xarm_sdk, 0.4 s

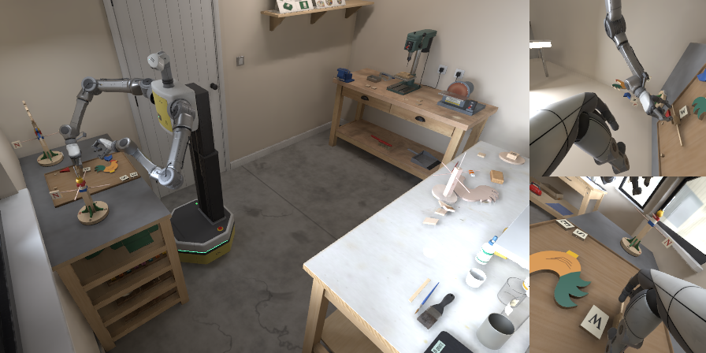R 633 -270 920, 3 -1 -100, 18 98 -1, 32, tips 14 17 124, 17 84 125, 7 47 80, -11 43 71. L 554 -16 1105, 69 -33 -64, -13 82 -56, 12, tips 16 -30 122, 18 -71 124, 7 -47 80, -11 -44 71. Base. Camera 750 1804 2081, -50 -63 -59, -78 62 0
right.set_servo_cartesian([633.2, -270.4, 920.5, -179.7, 1.5, 169.9])
right.set_gripper_position(260)
right.move_thumb(14.1, 17.5, 123.8)
right.move_index(16.6, 83.5, 125.0)
right.move_middle(6.6, 47.3, 80.4)
right.move_ring(-10.9, 43.4, 71.4)
left.set_servo_cartesian([553.8, -15.5, 1104.6, -138.8, 31.5, -146.2])
left.set_gripper_position(102)
left.move_thumb(16.4, -30.5, 122.4)
left.move_index(17.7, -70.8, 123.7)
left.move_middle(7.0, -47.4, 80.0)
left.move_ring(-10.6, -43.5, 71.2)
base.move(0.0, 0.0, 0.0)

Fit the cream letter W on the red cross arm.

right.set_servo_cartesian([628.0, -282.2, 916.7, -180.0, -0.1, 167.9])
right.move_thumb(14.3, 17.4, 123.8)
right.move_index(16.6, 83.7, 125.0)
right.move_middle(6.6, 47.3, 80.5)
right.move_ring(-10.4, 43.4, 71.7)
left.set_servo_cartesian([554.1, -15.4, 1104.5, -138.8, 31.5, -146.2])
left.set_gripper_position(104)
left.move_thumb(16.7, -31.0, 122.4)
left.move_index(17.7, -70.4, 123.7)
left.move_middle(6.9, -47.5, 80.1)
left.move_ring(-10.6, -43.1, 70.8)
base.move(0.0, 0.1, 0.0)
